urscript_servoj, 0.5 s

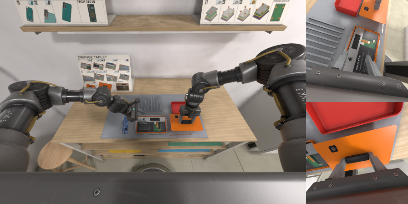R joints 95 26 -127 106 -57 8 -13, 438 -218 66, -21 2 -98, 0 -100 -2, 69. L joints 75 35 -105 110 -33 -8 -111, 462 63 76, 6 -63 -78, -100 -9 0, 54. Torso joints 781. Base. Head 0 52. Camera 126 -1 669, 61 0 -79, 0 -100 0
servoj([1.6657, 0.4466, -2.2096, 1.8458, -1.0021, 0.1343, -0.2257]) # right
rq_move(95) # right
servoj([1.3163, 0.6172, -1.8387, 1.9147, -0.5683, -0.1349, -1.9408]) # left
rq_move(131) # left
set_torso([0.781])
set_base([0.000, 0.000, 0.0000])
set_head([-0.0001, 0.9083])

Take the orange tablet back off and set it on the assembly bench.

servoj([1.6588, 0.7578, -2.2080, 1.8124, -1.0915, 0.1235, -0.5644]) # right
rq_move(118) # right
servoj([1.3330, 0.5886, -1.8419, 1.8363, -0.5767, -0.0188, -2.0217]) # left
set_torso([0.779])
set_base([0.000, 0.000, -0.0001])
